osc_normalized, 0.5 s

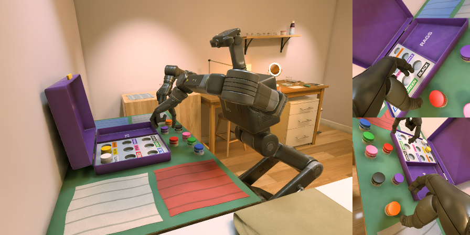R 412 -243 123, 0 0 -100, 71 70 0, 61, tips 15 9 124, 24 85 125, 6 85 125, -10 40 67, -22 39 60. L 497 24 110, 1 0 -100, -92 40 -1, 62, tips 15 -8 124, 24 -86 125, 7 -86 125, -10 -40 66, -21 -39 60. Base. Camera 711 907 440, -28 -91 -31, -95 31 -4

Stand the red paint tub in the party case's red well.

[0.001, 0.001, 0.000, 0.000, 0.000, 0.000, -0.28, 0.000, 0.000, 0.000, 0.000, 0.000, 0.000, 0.000, 0.000, 0.000, 0.000, 0.000, 0.000, 0.000, 0.000, 0.000, -0.205, -0.022, -0.298, 0.001, -0.004, -0.026, -0.31, 0.000, 0.000, 0.000, 0.000, 0.000, 0.000, 0.000, 0.000, 0.000, 0.000, 0.000, 0.000, 0.000, 0.000, 0.000, 0.000, 0.000, 0.000]
